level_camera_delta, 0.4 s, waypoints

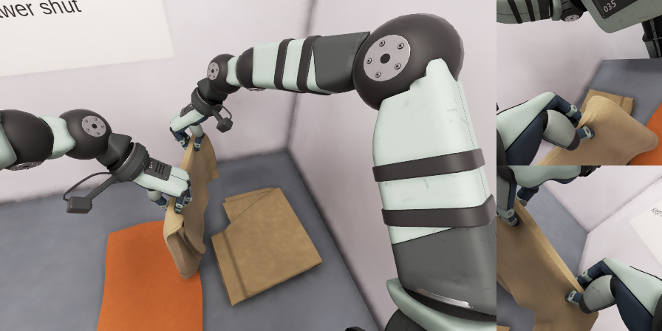R -136 405 410, 0 100 -1, -100 0 -1, 2, tips 13 26 104, 18 42 105, 4 40 106, -11 40 103. L -134 405 246, 0 100 1, -100 0 -1, 2, tips 13 -23 104, 18 -38 104, 4 -38 106, -11 -39 103. Base. Head -17 49. Camera 1524, 0 75 66, 100 0 0

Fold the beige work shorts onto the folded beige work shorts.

R503499501500500500498t506541476i496473484m501485491r501498499 L503499500500500500498t505461479i496522486m501512492r500501499 B500500500 E500500
